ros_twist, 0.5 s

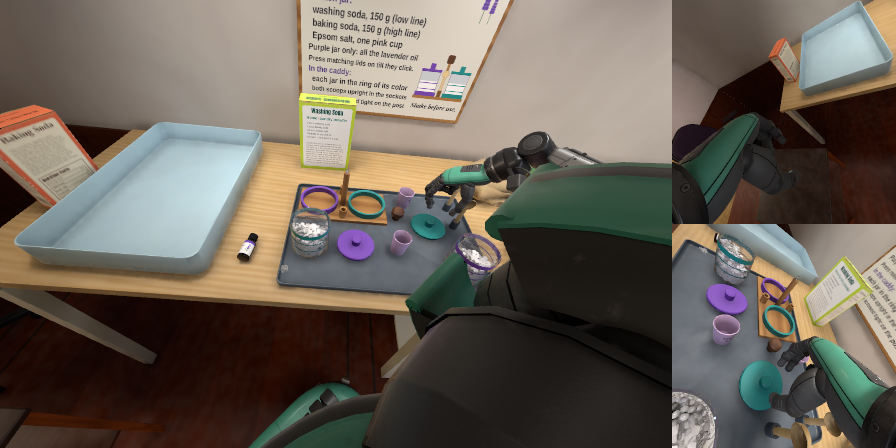R 244 -591 94, 0 1 -100, 96 28 0, 42, tips 15 19 125, 24 75 126, 6 75 125, -10 41 66, -21 39 59. L 407 386 298, -1 -1 -100, -97 26 1, 29, tips 15 -17 124, 15 -78 125, 6 -44 74, -10 -40 66, -22 -39 59. Base. Head -42 42. Camera 115 -56 495, 46 -50 -73, -66 -74 8

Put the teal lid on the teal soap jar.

right_twist: {linear: {x: 0.009, y: 0.006, z: -0.092}, angular: {x: -0.01, y: -0.01, z: 0.00}}
right_gripper: {position: 0.042}
right_thumb: {thumb_x: 0.000, thumb_y: 0.000, thumb_z: 0.000}
right_index: {index_x: 0.000, index_y: 0.000, index_z: 0.000}
right_middle: {middle_x: 0.000, middle_y: 0.000, middle_z: 0.000}
right_ring: {ring_x: 0.000, ring_y: 0.000, ring_z: 0.000}
right_little: {little_x: 0.000, little_y: 0.000, little_z: 0.000}
left_twist: {linear: {x: 0.000, y: 0.000, z: 0.000}, angular: {x: 0.00, y: 0.00, z: 0.00}}
left_gripper: {position: 0.029}
left_thumb: {thumb_x: 0.000, thumb_y: 0.000, thumb_z: 0.000}
left_index: {index_x: 0.000, index_y: 0.000, index_z: 0.000}
left_middle: {middle_x: 0.000, middle_y: 0.000, middle_z: 0.000}
left_ring: {ring_x: 0.000, ring_y: 0.000, ring_z: 0.000}
left_little: {little_x: 0.000, little_y: 0.000, little_z: 0.000}
cmd_vel: {linear: {x: 0.000, y: 0.000}, angular: {z: 0.000}}
head: {pan: 0.00, tilt: 0.00}
